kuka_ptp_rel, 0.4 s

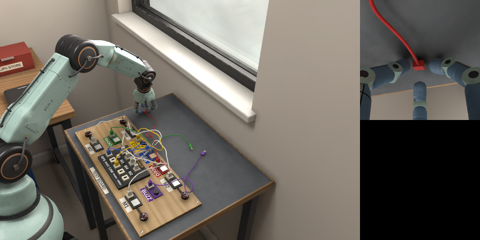R joints 2 41 79 24 41 -130, 619 47 25, 20 26 -95, -38 91 17, 29, tips 0 -23 147, 19 11 147, -19 11 146. Torso joints 227. Base. Camera -310 -828 934, 64 46 -61, 59 -81 0

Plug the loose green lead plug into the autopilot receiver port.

PTP_REL {A1 0.02, A2 -1.71, A3 -0.29, A4 -0.91, A5 1.85, A6 1.19}
GRIP(29.1)
